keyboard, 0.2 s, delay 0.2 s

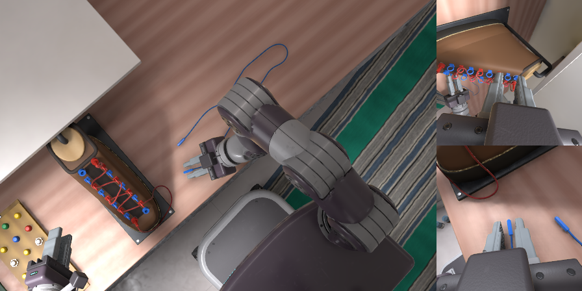R -66 1407 103, -69 68 -24, -33 0 94, 20. L -327 1158 -58, -3 60 80, -47 -71 51, 21. Base. Camera 2266, 0 99 12, 100 0 0

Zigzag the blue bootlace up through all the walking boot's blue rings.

R> x20
